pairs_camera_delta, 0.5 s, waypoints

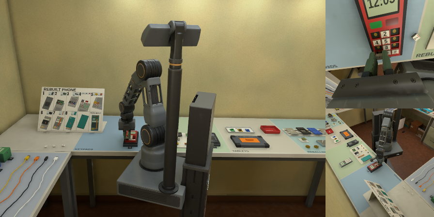R -214 165 1474, -4 94 35, 100 2 6, 16. Base. Camera 735, 4 -94 -35

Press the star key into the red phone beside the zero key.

position x=+0 y=+14 z=+5 grip=-16
